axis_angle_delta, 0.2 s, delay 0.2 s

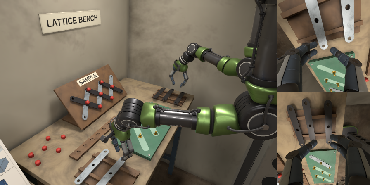R 371 -370 119, -1 0 -100, -100 -2 1, 34, tips 0 -26 145, 12 25 146, -12 25 146. L 403 251 55, -3 -1 -100, 92 -38 -3, 34, tips 0 26 145, 12 -25 147, -12 -25 147. Base. Camera 119 702 613, 39 -79 -47, -88 -46 5

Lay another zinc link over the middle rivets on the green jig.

right position: 0.0 0.0 0.0; rotation: -0.89 0.46 0.00 0.1; gripper: 3.4; thumb: 0.0 0.0 0.0; index: 0.0 0.0 0.0; middle: 0.0 0.0 0.0
left position: 0.1 6.8 -1.0; rotation: 0.04 0.01 1.00 18.5; gripper: 3.4; thumb: 0.0 0.0 0.0; index: 0.0 0.1 0.0; middle: 0.0 0.0 0.0
base: 0.0 0.0 0.0
